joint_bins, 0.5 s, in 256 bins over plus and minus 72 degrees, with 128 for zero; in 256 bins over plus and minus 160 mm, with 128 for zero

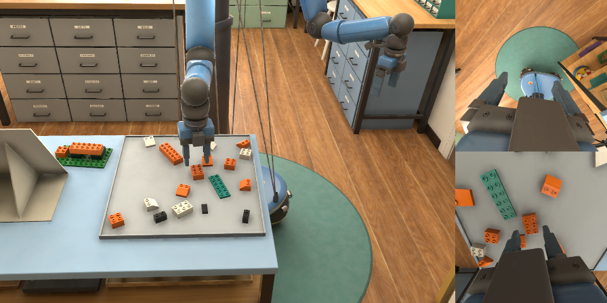R joints 42 8 99 0 -108 -13, 378 -483 922, 0 0 -100, -48 -88 0, 47. L joints 0 21 92 0 -113 0, 551 217 983, 0 0 -100, 0 -100 0, 94. Torso joints 771. Base. Camera 1158 -1092 1698, -58 55 -60, 67 74 2

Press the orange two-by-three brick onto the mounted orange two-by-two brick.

128 128 127 128 129 128 129 128 128 128 128 128 128 255 128 128 128 128
